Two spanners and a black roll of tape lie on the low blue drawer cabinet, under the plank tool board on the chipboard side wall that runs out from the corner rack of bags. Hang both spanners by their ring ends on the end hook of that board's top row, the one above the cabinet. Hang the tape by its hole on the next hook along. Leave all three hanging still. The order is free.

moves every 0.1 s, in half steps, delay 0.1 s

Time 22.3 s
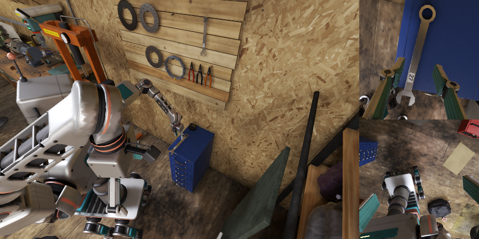C543 R469610306500600500492500400144e400590290 L498788496508599513581501441054e437677531

L498566499
L499540502
L500518500
hold
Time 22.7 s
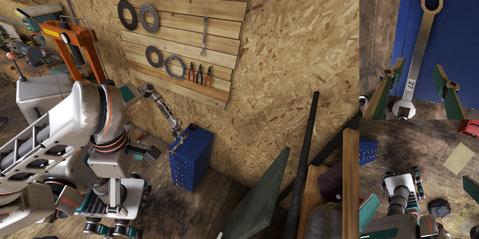C543 R469610306500600500492500400144e400590290 L498801496507599511581501441054e440684528

hold
hold
hold
L499508502500504500492
L497520505500506500500
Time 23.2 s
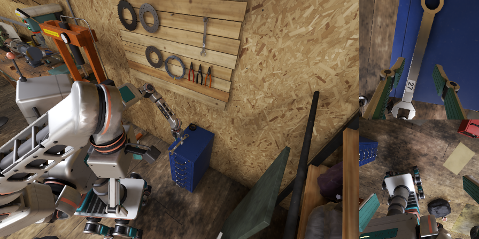C543 R469610306500600500492500400144e400590290 L497802496508599511581500441054e440684528

L496536507500506500500
L497544505501506498500
L498540503
L500528500
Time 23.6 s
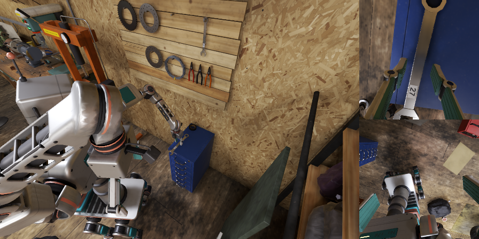C543 R469610306500600500492500400144e400590290 L497808496508599511579500438046e441687527

L500514500
hold
hold
L500502500500500500460
L500502500500500500460
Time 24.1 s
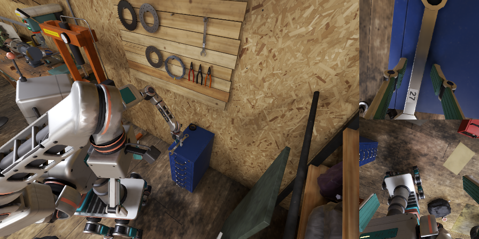C543 R469610306500600500492500400144e400590290 L497810496509599511578500438046e441689526

L500500500500500500460
L499500502500500500463
hold
hold
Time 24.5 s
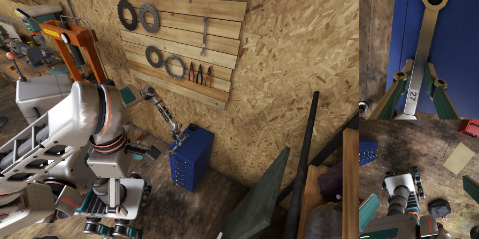C543 R469610306500600500492500400144e400590290 L497811496509599511578500438022e441689526

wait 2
L500486500
L500468500
L501432498e487460520
L503402499501500498500
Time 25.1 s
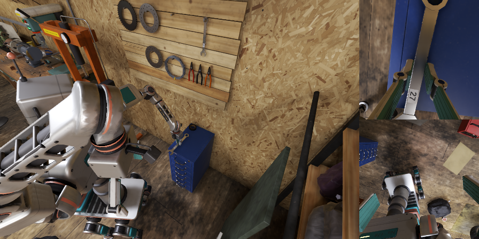C543 R469610306500600500492500400144e400590290 L497808497509599511578500438022e441688527

L505376503506500494500
L509366508513498492500
L514360512518498488500
L519358515523498484500
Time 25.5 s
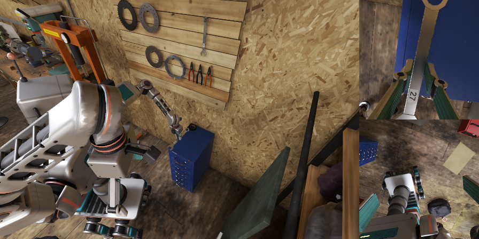C543 R469610306500600500492500400144e400590290 L498788497513598516579500438022e436679532

L519358518526500483500e478450514
L521358519527500482500e484450509
L521358519528498480500e489450505
L519360518528498480500
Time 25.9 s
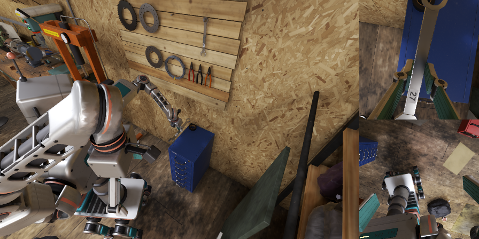C543 R469610306500600500492500400144e400590290 L501764500523593529579500438022e431670535

L519360518528498480500
L521358519528498480500
L521356519528498480500
L521356519528498480500e501456491
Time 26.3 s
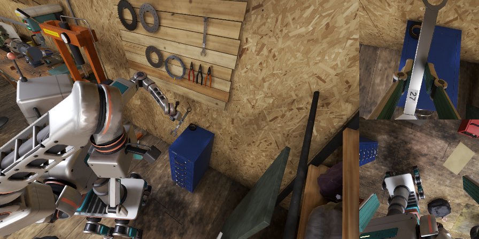C543 R469610306500600500492500400144e400590290 L504741504533584543579500439022e429664536

L522358517528500480500e498450492
L522358517528498480500
L519358518528498480500
L519354518529498478500
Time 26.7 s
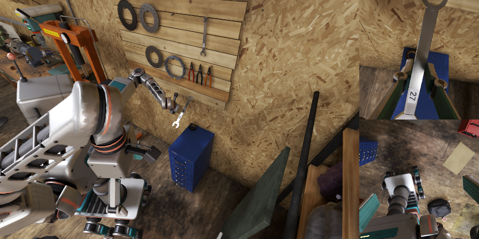C543 R469610306500600500492500400144e400590290 L507717507542572556580500439022e428656535

L519356518529498478500
L520356516528498480500
L520358516528498480500
L519358518528498480500
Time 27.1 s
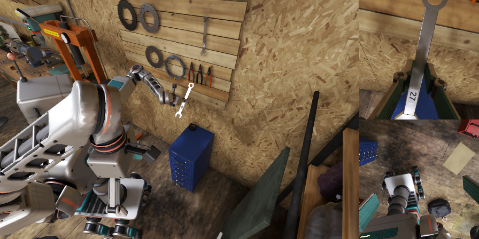C543 R469610306500600500492500400144e400590291 L511693510549556567580501440022e428649533

L518358517528500480500
L518358517528500480500
L518358517528500480500
L518358517529498478500
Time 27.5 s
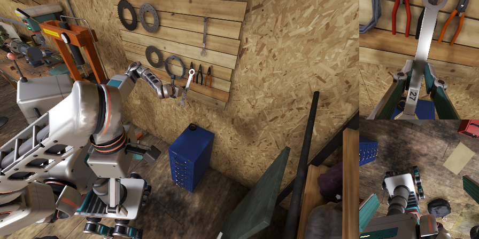C543 R469610306500600500492500400144e400590291 L514669513555539574580501440022e427642531

L518358517527498477500
L518358517527498477500e497474491
L518358517526500479500e497476491
L516358516528500480500e497478491
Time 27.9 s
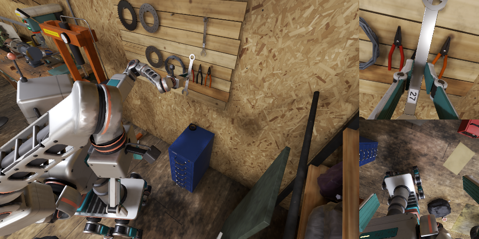C543 R469610306500600500492500400144e400590290 L517645516557520580581500441022e427637529

L516358516528500480500e498482492
L519360518528500480500e499482490
L527366525525500481500e501484491
L537376534522500481500e501486491
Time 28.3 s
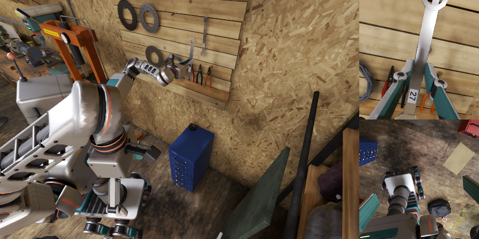C543 R469610306500600500492500400144e400590290 L521621519558501581581500442022e427633528

L550396548519500486500e502486489
L562416558514500490500e505488489
L566442563509502494500e508490488
L561460560505502496500
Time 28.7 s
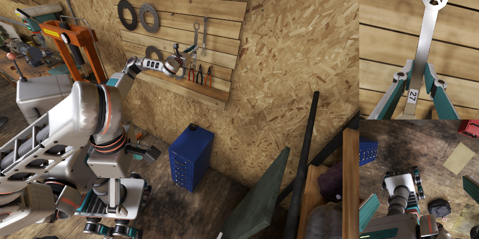C543 R469610306500600500492500400144e400590290 L529603527557488581582500443022e427630525

L545480544
L530490527
hold
hold
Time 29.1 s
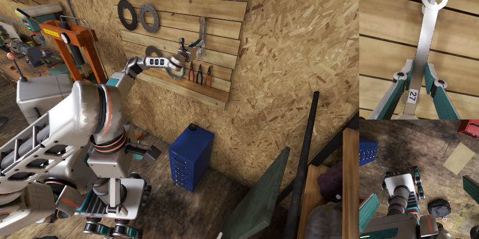C543 R469610306500600500492500400144e400590290 L537599534557486581582500442022e429630523

L500500500
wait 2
L506498506
L508498513
L514498519
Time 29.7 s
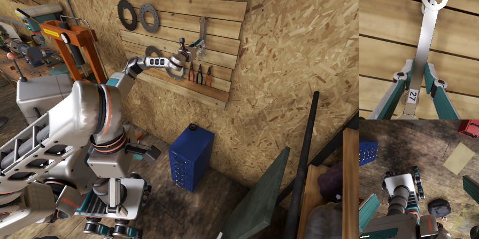C543 R469610306500600500492500400144e400590290 L537599535557487581581500442022e429630523

L518500524
L518500527
L518500524
L514504519
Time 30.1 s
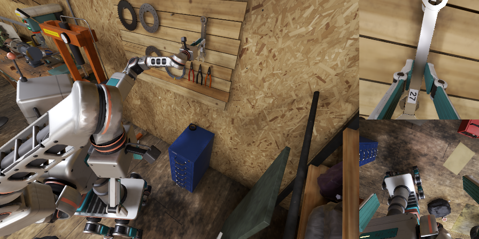C543 R469610306500600500492500400144e400590290 L540599539557487581582500442022e430630523

L508510513
L504514508
L501514503
L500508500
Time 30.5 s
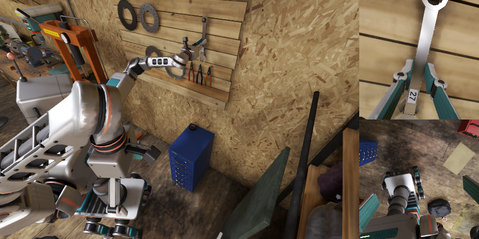C543 R469610306500600500492500400144e400590290 L542601541557487581581500442022e431631524

hold
hold
hold
hold
L500502500500500500533
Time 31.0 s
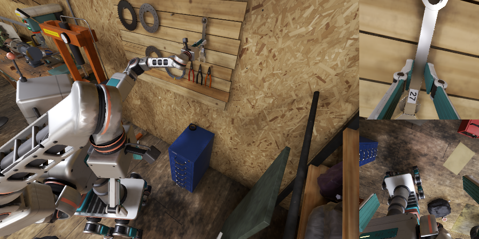C543 R469610306500600500492500400144e400590290 L542602541557486581581499442022e431632524

hold
hold
hold
hold
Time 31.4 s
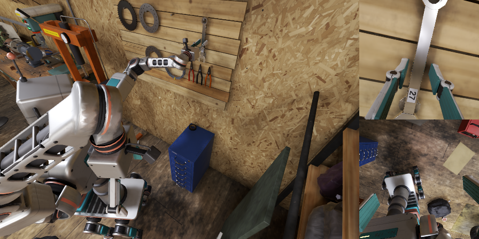C543 R469610306500600500492500400144e400590290 L542602541557486581581500442053e431632524

hold
L500500500
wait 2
L492502490e494494501
L481504475e492494502
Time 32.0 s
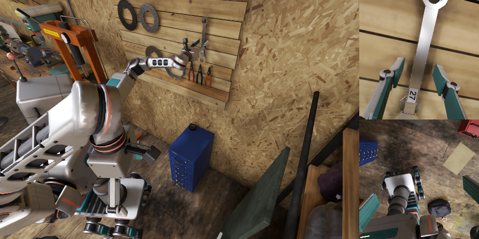C543 R469610306500600500492500400144e400590290 L542602541557486581581499442055e431632524

L462510448e489496505
L449522429499500502500e490500508
L444552426494502506500e489508512
L447582438488502511500e492516516
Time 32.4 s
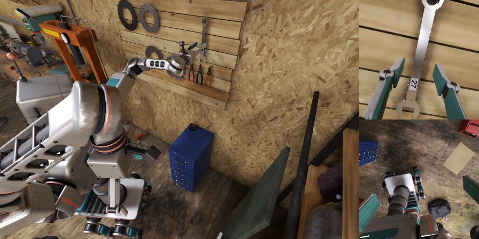C543 R469610306500600500492500400144e400590290 L536604533558487580581500442055e429632525

L463614466482502517500e491526521
L481630489479504520500e492534523
L491640506476504522500e491538525
L494642513476504522506e489540527
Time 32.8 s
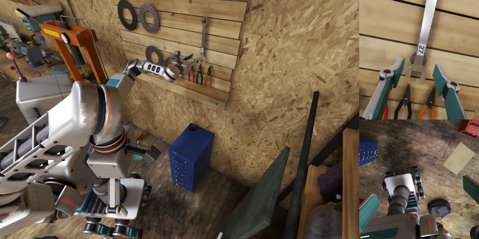C543 R469610306500600500492500400144e400590290 L530623527561500580580501439055e427635528

L494640513476504522500e488538525
L494642513476504522513e486538524
L495640511476506522500e488538521
L494642513476506522507e486540522
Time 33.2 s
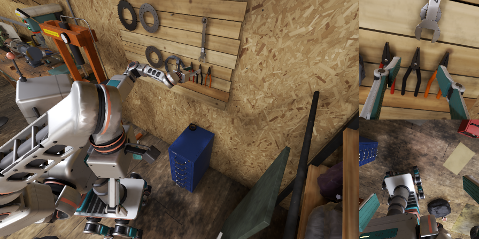C543 R469610306500600500492500400144e400590290 L529647529561518577578503437068e425642533

L494640513476506522500
L492640512477506523506
L493640510477504523500
L493640510476504522507
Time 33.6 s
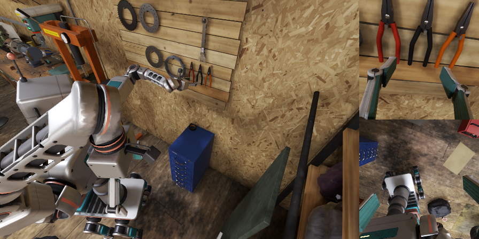C543 R469610306500600500492500400144e400590290 L528671531560536571575504434081e422649537

L493640510476504522500e488532514
L492638512476506522506e486532514
L492638512476506522500e486534514
L492640512476506522507e488542514
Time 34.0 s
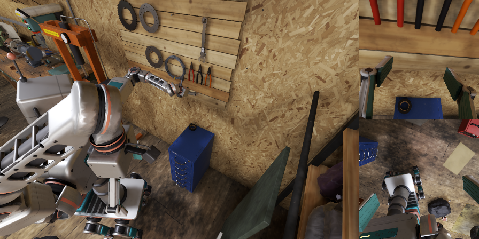C543 R469610306500600500492500400144e400590290 L526695533556553563573504432095e421656539

L494638513477506520500
L495638511477506520507
L497638512477506520500
L498638513478506519500
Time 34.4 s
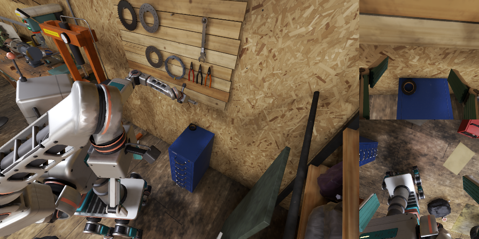C543 R469610306500600500492500400144e400590290 L525719535550568553570503429109e419662541

L501638517481506518500
L504636519482506517500
L508634520482504517500
L512634522483504515500
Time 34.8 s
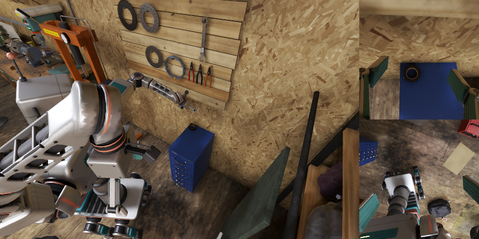C543 R469610306500600500492500400144e400590290 L526743538544579543568503426109e422667540

L515634524484504513500
L517634528485504512500
L519632529486504510500
L519632529488504511500
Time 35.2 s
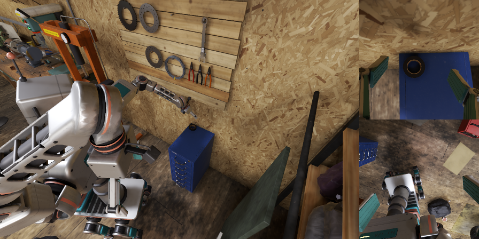C543 R469610306500600500492500400144e400590290 L528766542537586535566501425109e428672537

L518630524489502509500
L514624519490502508500e557560454
L509612511e546556456
L504594508
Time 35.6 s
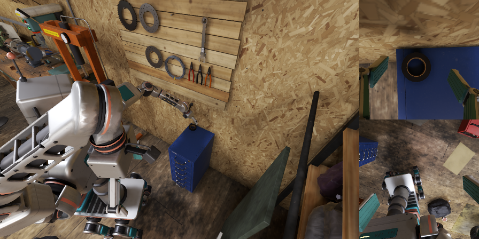C543 R469610306500600500492500400144e400590290 L531788546532590528565500424109e438682530

L501566503
L500540500
L501518498
L501508498
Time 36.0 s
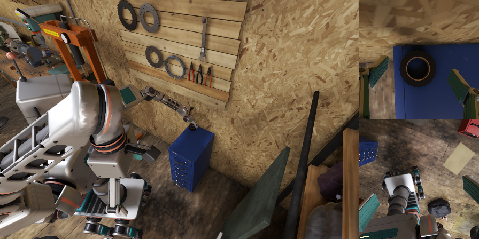C543 R469610306500600500492500400144e400590290 L532799547533590528565500424109e442689525

hold
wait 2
L502508501500500500496
L502518501
L502534501499500502500
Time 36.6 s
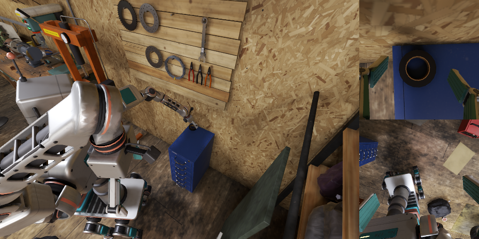C543 R469610306500600500492500400144e400590290 L532800547533590528565500424109e443690524

L500542500
L501544498
L500540500
L501530498
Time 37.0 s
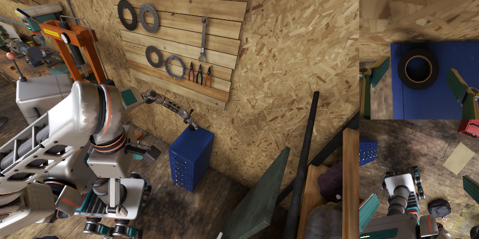C543 R469610306500600500492500400144e400590290 L532806547532591527565500424105e445695521

L499522502
hold
hold
hold
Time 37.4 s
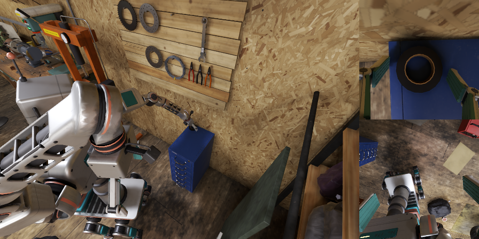C543 R469610306500600500492500400144e400590290 L532810547532591527565500424105e446699519

L501500498500500500460
L501500498500500500460
L500500500500500500460
L500500500
L500500500500500500460
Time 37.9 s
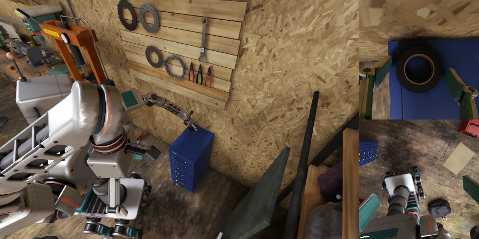C543 R469610306500600500492500400144e400590290 L532810547532591527565500424087e446699519

L500500500500500500490
L500500500500500500490
L500500500500500500490
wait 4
L500486500
L500468500
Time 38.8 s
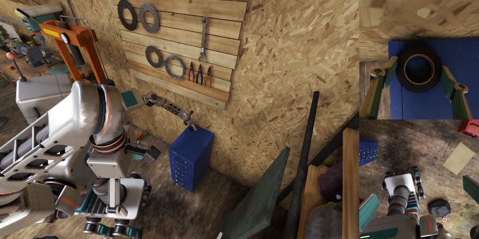C543 R469610306500600500492500400144e400590290 L532810547532591527565500424075e446699519

L498432499503500499500
L494404494504500498500e475422548
L490378486507500493500e460410560
L482370476510498492500e444418561
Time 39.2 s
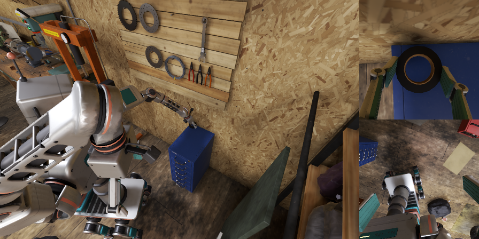C543 R469610306500600500492500400144e400590290 L532799546533590529565500424075e443691524

L478366471512498489500e433440561
L477364470514496486500e433452554
L478362471516496484500e433456546
L477362473517496485500e438460538
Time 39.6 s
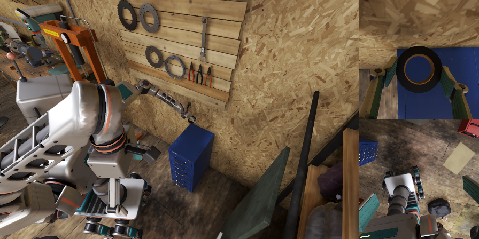C543 R469610306500600500492500400144e400590290 L528776542539585536566501425075e433679534

L474362478519498486500e442466533
L472362484520496485500e448472528
L468362490519496482500e443478527
L466362497519496482500
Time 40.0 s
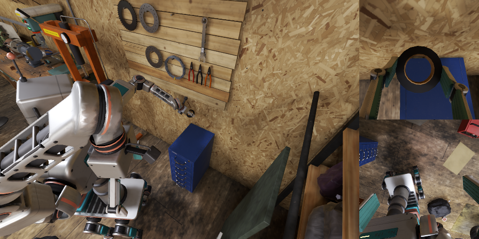C543 R469610306500600500492500400144e400590290 L524753538546577545567503426075e422673540

L463362504522496481500
L461362508522496481500
L461364512522496481500
L458364515523496480500
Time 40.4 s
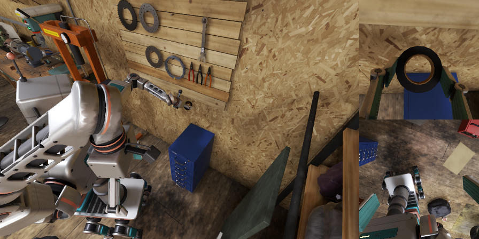C543 R469610306500600500492500400144e400590290 L517729538554565554569504428075e412671544

L458364520523494480500
L458364520525494481500
L458364520523494480500
L459364518525496481500
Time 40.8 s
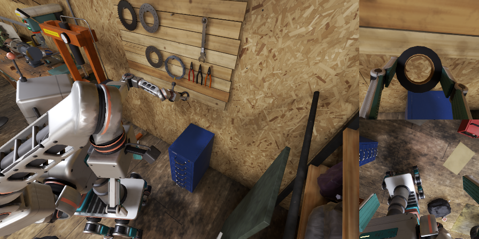C543 R469610306500600500492500400144e400590290 L510706541559550563571505430075e403672547

L456364519523496480500
L457364517523496480500
L457366517523494480500
L457364517524494478500
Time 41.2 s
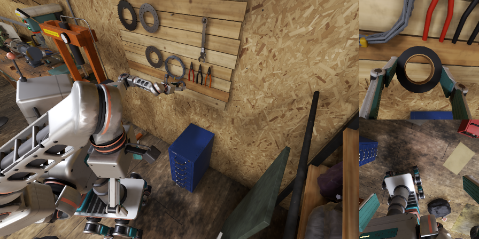C543 R469610306500600500492500400144e400590290 L503683544563534570573505432075e396672549

L457364517524494478500
L457364517523496480500
L457364517523496480500e483508501
Re500500500 L457364517523496480500e487510501
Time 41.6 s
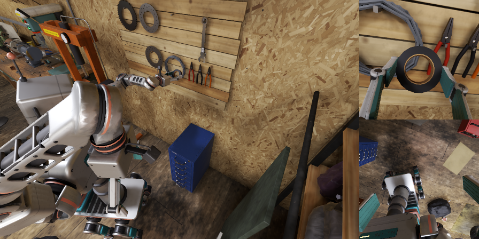C543 R469610306500600500492500400144e400590290 L495660547564517575575505435075e392673549

L457364517524496478500
L457362517523496477500
L456366516522496478500
L456366516523496480500
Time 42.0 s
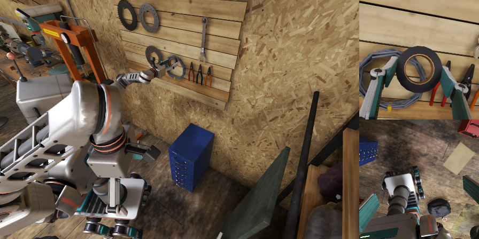C543 R469610306500600500492500400144e400590290 L488636550563498577577504437075e390674549

L457366514523496480500
L456364516524496478500
L454362515524496478500
L457364517524496478500
